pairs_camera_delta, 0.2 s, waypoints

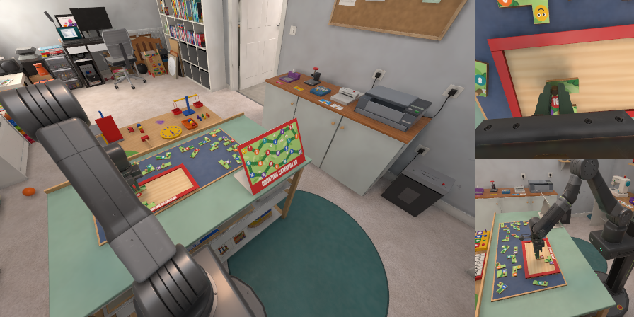R -482 144 862, 0 72 69, 81 -40 43, 10. Base. Head -38 44. Camera 1538, 0 -72 -69

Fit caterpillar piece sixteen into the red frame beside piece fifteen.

position x=+35 y=+8 z=+1 rotation rx=+0.0 ry=+0.4 rz=+0.3 grip=-10 | base forward=+0 left=+0 turn_left=+0.0 | head pan=+0.2 tilt=+0.0
